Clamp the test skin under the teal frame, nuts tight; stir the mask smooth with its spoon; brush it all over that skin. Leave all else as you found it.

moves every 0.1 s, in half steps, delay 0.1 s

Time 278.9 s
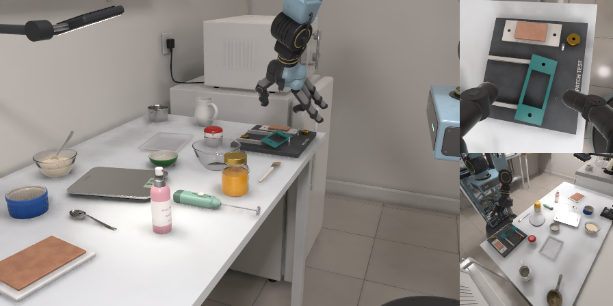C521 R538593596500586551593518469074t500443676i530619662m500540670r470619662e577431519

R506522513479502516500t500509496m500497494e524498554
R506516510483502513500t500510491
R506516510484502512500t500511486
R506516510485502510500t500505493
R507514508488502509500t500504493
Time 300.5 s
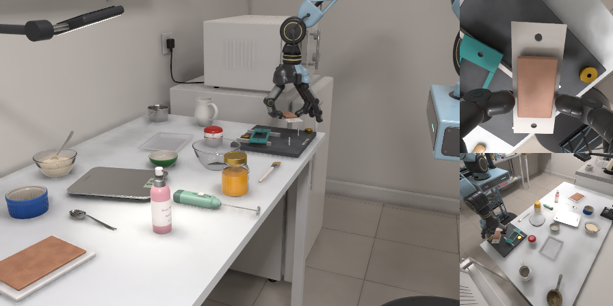C521 R547607616499600500598500521043t500464658i530598675m500531660r470594676e626456594

R506506457500570500500i500496501
R507510460498564499500e457472463
R506514462498554499500e458480469
R503518471501536498500e469492482
R503522479501516498500e479504497
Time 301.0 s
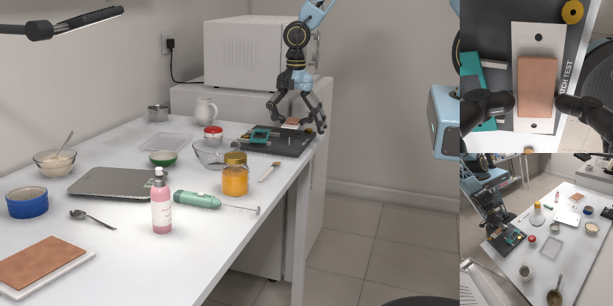C521 R548610605500600500593500464043t500464658i530595676m500531660r470594676e616448584

R502518489500504500500e487506502
Re495502501
hold
hold
R499504497501500498500
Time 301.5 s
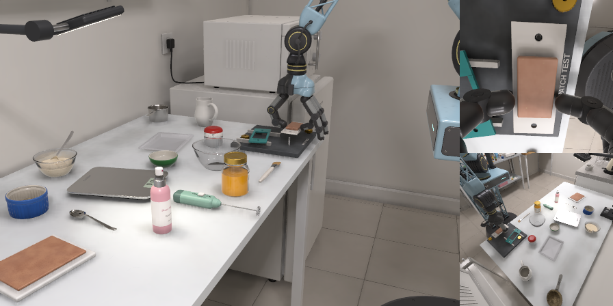C521 R548612603500600500592500460043t500464658i530595676m500531660r470594676e613448583

R499508497500502496500
R498512496500502496500
R500512500
R500510500
R500510500
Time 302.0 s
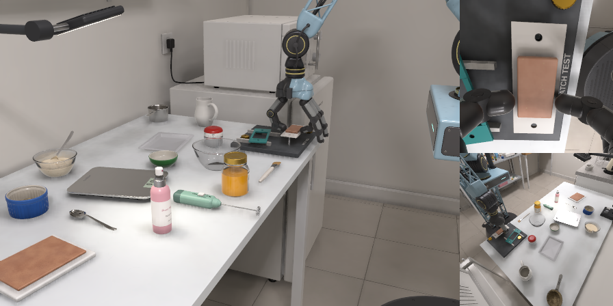C521 R548615602502600500591498459043t500464658i530595676m500531660r470594676e610450584

R500510500
R500510500
R500514500
R500520500
R500520500
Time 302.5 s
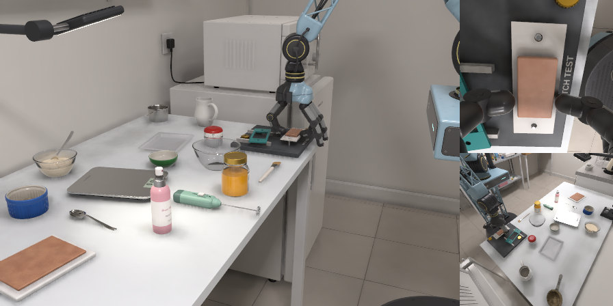C521 R548618602502600500591498460043t500464658i530595676m500531660r470594676e608451585

R500518500
R500512500
R500508500
R500504500
hold
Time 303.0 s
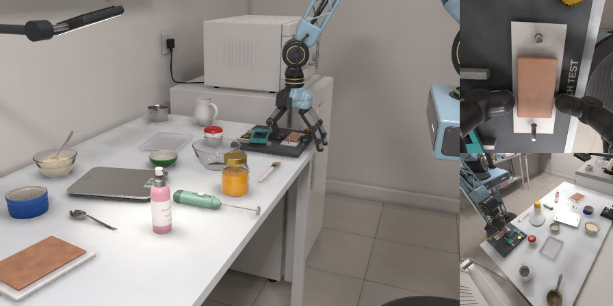C521 R548622602502600500591498460043t500464658i530595676m500531660r470594676e606454587

hold
R500500500500502500500t500502500m500497499
Rt500500501m500499500
Rm500501500
R500498500500498500500t500499501
R498486499t500499502m500502500
